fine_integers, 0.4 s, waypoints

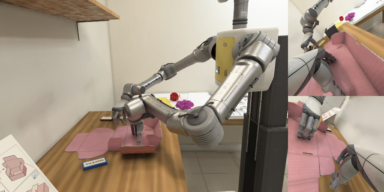R 674 -162 24, 10 15 -98, 58 79 18, 21, tips 16 25 122, 17 77 123, 7 47 80, -11 43 71. L 555 44 17, -2 -3 -100, -8 100 -3, 104, tips 9 9 133, 25 -113 135, 6 -111 135, -11 -114 131. Base. Camera 526 1009 489, -1 -97 -25, -100 2 -5
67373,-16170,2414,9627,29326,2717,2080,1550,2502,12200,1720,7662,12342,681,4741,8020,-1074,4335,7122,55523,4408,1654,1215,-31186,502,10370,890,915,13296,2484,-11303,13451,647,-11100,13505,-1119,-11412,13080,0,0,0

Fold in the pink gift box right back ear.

67434,-15429,474,9638,29340,2714,2069,1516,2501,12194,1723,7662,12392,679,4742,8030,-1076,4338,7102,55242,4447,454,1206,-31004,437,9010,990,115,13496,2477,-11343,13500,643,-11403,13604,-1127,-11367,13057,2,-9,-2
